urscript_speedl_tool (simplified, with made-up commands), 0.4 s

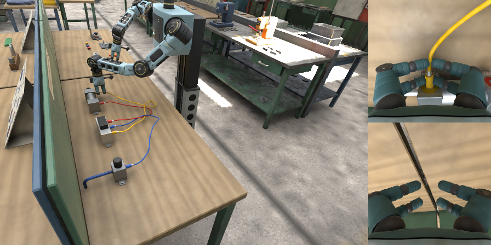R -465 633 1548, -24 97 -1, 22 4 -97, 26, tips 19 -21 109, 19 21 109, -19 20 109, -19 -20 109. L -474 728 1209, 0 100 0, 44 0 -90, 1, tips 19 10 109, 19 -8 107, -19 -12 108, -19 12 107. Base. Camera 757, 5 60 80, 100 -8 0

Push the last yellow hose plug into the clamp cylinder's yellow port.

right: speedl(in_tool([0.001, 0.000, -0.001, 0.00, 0.00, 0.00]), a=5)
right: rq_move(196)
right: set_thumb([0.000, 0.000, 0.000])
right: set_index([0.000, 0.000, 0.000])
right: set_middle([0.000, 0.000, 0.000])
right: set_ring([0.000, 0.000, 0.000])
left: speedl(in_tool([-0.004, 0.000, -0.001, 0.00, 0.00, 0.00]), a=5)
left: rq_move(204)
left: set_thumb([0.000, 0.063, 0.032])
left: set_index([0.000, -0.080, 0.048])
left: set_middle([0.000, -0.067, 0.045])
left: set_ring([0.000, 0.068, 0.045])
set_base([-0.001, 0.000, 0.000])
